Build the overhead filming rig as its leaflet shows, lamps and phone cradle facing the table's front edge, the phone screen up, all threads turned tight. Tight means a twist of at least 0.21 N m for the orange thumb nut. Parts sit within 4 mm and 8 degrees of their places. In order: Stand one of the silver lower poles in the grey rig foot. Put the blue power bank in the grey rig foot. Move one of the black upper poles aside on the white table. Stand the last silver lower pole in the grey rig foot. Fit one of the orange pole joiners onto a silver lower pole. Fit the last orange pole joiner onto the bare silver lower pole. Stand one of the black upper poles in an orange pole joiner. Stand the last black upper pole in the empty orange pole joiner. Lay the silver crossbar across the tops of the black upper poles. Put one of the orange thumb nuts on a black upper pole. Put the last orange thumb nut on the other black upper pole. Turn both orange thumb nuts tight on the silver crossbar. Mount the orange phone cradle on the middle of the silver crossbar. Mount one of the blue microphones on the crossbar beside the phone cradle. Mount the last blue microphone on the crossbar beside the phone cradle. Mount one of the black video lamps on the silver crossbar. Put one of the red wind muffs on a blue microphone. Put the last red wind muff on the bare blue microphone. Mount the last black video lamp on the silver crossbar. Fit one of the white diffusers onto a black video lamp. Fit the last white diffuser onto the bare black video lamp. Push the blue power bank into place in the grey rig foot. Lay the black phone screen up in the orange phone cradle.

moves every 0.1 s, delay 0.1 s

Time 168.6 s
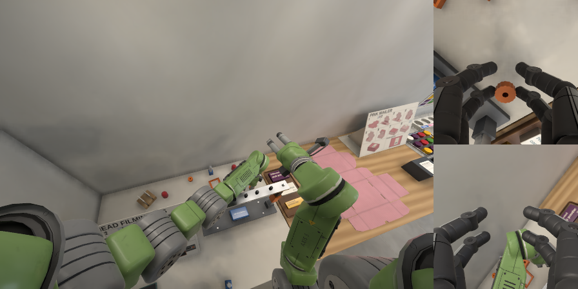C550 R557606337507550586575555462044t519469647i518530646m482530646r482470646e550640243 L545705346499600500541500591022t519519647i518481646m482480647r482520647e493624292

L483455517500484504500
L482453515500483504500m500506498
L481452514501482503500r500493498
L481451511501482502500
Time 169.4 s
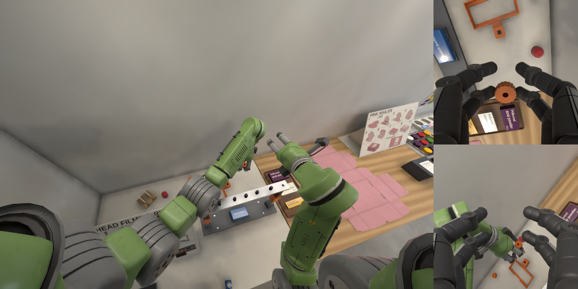C550 R557606337507550586575555463044t519469647i518530646m482530646r482470646e550640242 L530663358494600500488500599022t519519647i518481646m482480647r482520647e487613298

L480450500500479499500
L481451497500479498500
L481455496500480498500
L484460495500483498500m500508498
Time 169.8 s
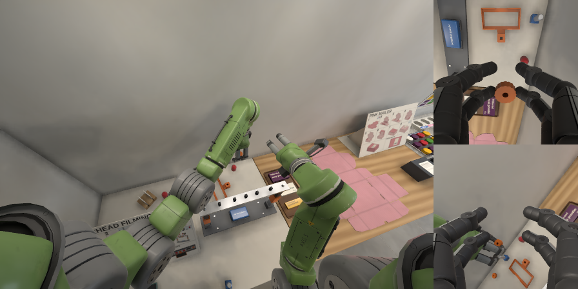C550 R557607337507550586575555463044t519469647i518530646m482530646r482470646e551641243 L522643358497600499458500591022t519519647i518481646m482480647r482520647e482603297

L488470496500487498500
L492481497500491499500r500492497
L495490498500495500500
L498496498m500508497r500491497
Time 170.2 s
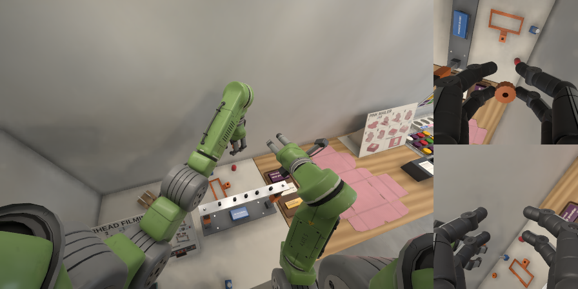C550 R557607337507550586575555462044t519469647i518530646m482530646r482470646e551641243 L517632357500600500442500582022t519519647i518481646m482480647r482520647e480597296

hold
Lm500509497
hold
B498499496
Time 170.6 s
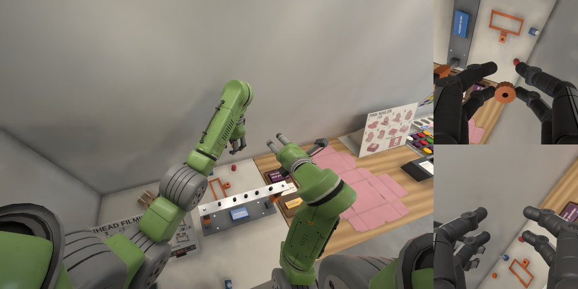C550 R557607337507550586575555462044t519469647i518530646m482530646r482470646e551641243 L517632357500600499442500581022t519519647i518481646m482480647r482520647e480597296

L499499499 B493496484
B487493466
Lm500510497 B480490450
B475488440
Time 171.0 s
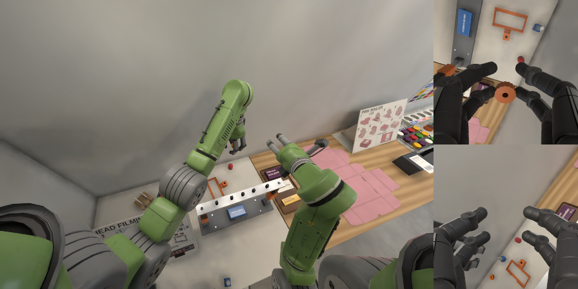C551 R557607336507550586575554462044t519469647i518530646m482530646r482470646e553641238 L518632356500600499442501581022t519519647i518481646m482480647r482520647e483597292

B473486435
Lr500491498 B473486435
B476488441
B480491452
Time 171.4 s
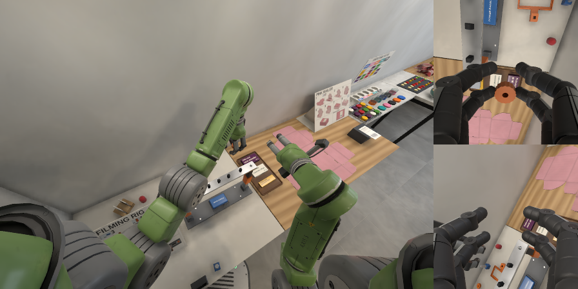C550 R557607337506550586575555463044t519469647i518530646m482530646r482470646e550641241 L517632357499600499442500581022t519519647i518481646m482480647r482520647e480597296

Lm500510497r500490497 B487494466
B494497483
hold
hold
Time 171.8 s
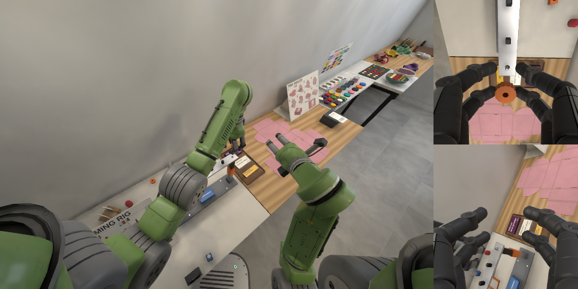C550 R556607338507550586575555463044t519469647i518530646m482530646r482470646e550641245 L516632358499600500442500581022t519519647i518481646m482480647r482520647e479597298

Lm500511497
hold
Lr500489496
hold
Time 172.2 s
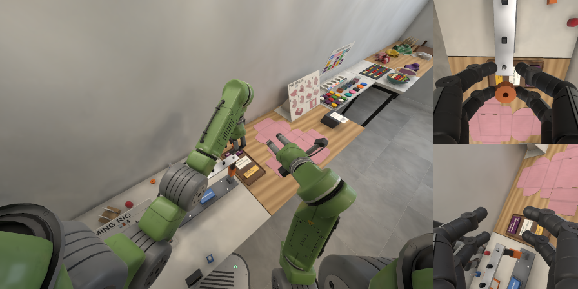C550 R557607337507550586575554462044t519469647i518530646m482530646r482470646e551641242 L517632357500600499442501581022t519519647i518481646m482480647r482520647e480597295

hold
hold
hold
L499509500
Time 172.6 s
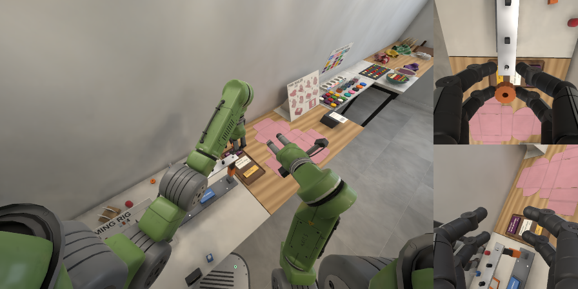C550 R557607338507550586575555463044t519469647i518530646m482530646r482470646e551641243 L517632357500600499442500581022t519519647i518481646m482480647r482520647e480597296

L499518498e499513498
L499522497e498513497
L499521498m500512496r500489496e498512497
L499520499e498510498
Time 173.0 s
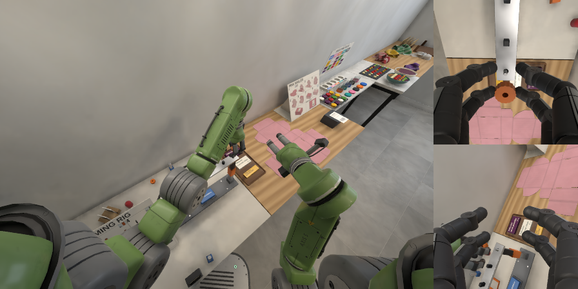C550 R557606337507550586575555462044t519469647i518530646m482530646r482470646e551641243 L517639357500600499442501581022t519519647i518481646m482480647r482520647e479602294

L499518499e498508498
L499515499
L499512499
hold
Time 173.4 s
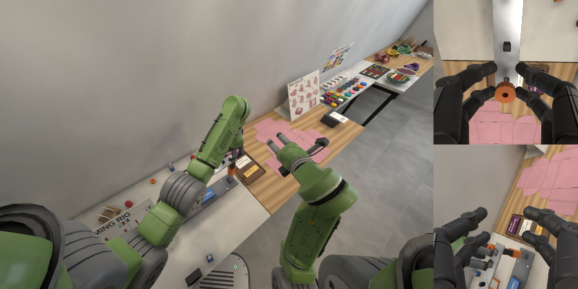C550 R557606337507550586575554462044t519469647i518530646m482530646r482470646e551640243 L517646357500600499442500581022t519519647i518481646m482480647r482520647e479605294

L499501499
hold
hold
hold
L500500499m500513496r500488496
